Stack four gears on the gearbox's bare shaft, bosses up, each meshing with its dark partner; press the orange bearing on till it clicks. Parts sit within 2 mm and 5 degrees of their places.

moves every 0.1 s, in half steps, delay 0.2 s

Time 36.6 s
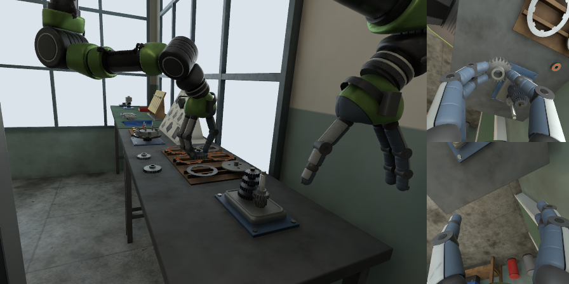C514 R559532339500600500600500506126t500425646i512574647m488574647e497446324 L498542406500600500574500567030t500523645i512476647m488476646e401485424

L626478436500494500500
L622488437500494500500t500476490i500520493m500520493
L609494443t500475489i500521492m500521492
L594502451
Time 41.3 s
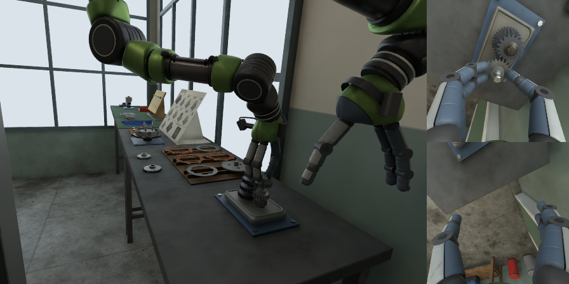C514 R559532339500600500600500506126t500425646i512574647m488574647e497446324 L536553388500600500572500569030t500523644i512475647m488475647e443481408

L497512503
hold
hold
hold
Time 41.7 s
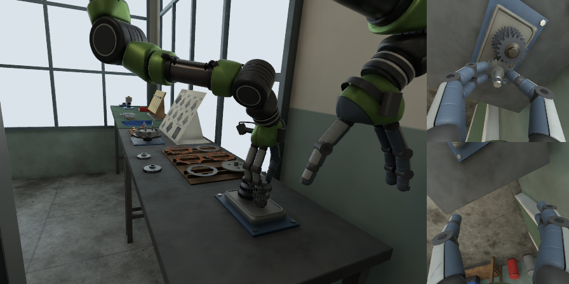C514 R559532339500600500600500506126t500425646i512574647m488574647e497446324 L536555388500600500572500569030t500523644i512475647m488475647e444480407

hold
L497496503t500477490i500520493m500520493
L497482503t500499498i500501498m500501498
L497462503t500515501i500488500m500488500
L497434503t500518501i500486499m500486500
L496414505500498500500m500486501
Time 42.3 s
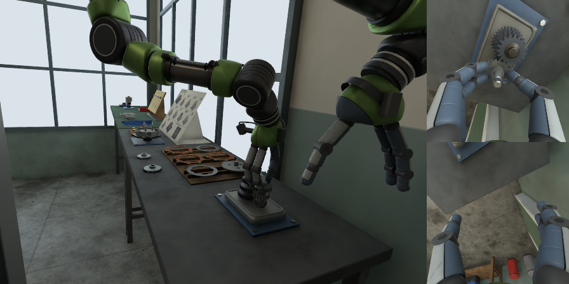C514 R559532339500600500600500506126t500425646i512574647m488574647e497446324 L536555388500600500572500569031t500523644i512475647m488475646e444480407

L486410527500492500500t500508501i500493500m500493500
L474418557500486500500t500502500i500498500m500498500
L459442592502480501500
L449468618502474501500
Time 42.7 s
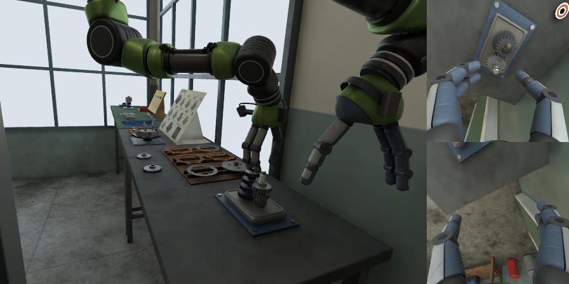C514 R559532339500600500600500506126t500425646i512574647m488574647e497446324 L534541391500600500570500571061t500540646i512462646m488461647e440482409

L439492632499468502500
L435506637500466500500
L429516637500464500500
L426522634502462501500
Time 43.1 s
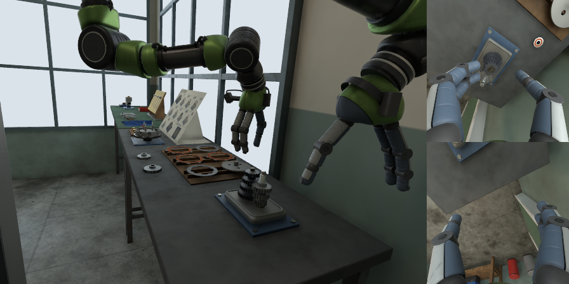C514 R559532339500600500600500506126t500425646i512574647m488574647e497446324 L526538410500600499558500581061t500539645i512462646m488461647e431484415

L423524631502460501500
L419524628502460501500
L414522626502458501500
L408522623502458501500
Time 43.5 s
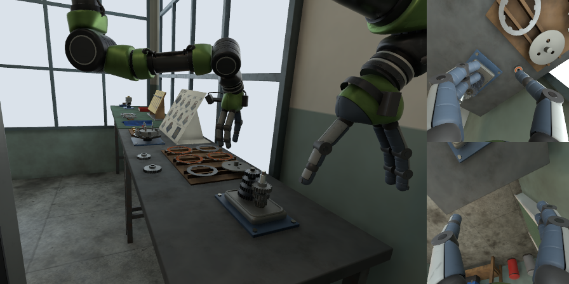C514 R559532339500600500600500506126t500425646i512574647m488574647e497446324 L515541431500600500540500591061t500539645i512462646m488461647e421486419

L402522616502456501500
L397522613502456501500
L393520610502454501500
L389520604502452501500
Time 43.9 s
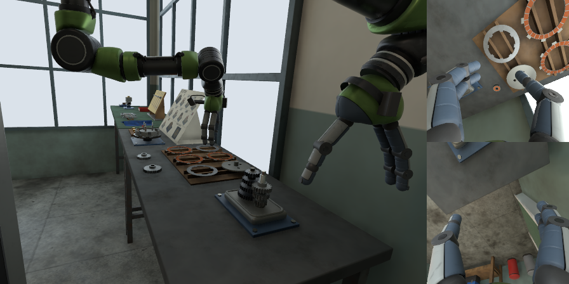C514 R559532339500600500600500506126t500425646i512574647m488574647e497446324 L502544447500600500521500598061t500540645i512462646m488461647e413486419

L384520599502450501500
L380520593502450501500
L375520587502448501500
L373520581502448501500
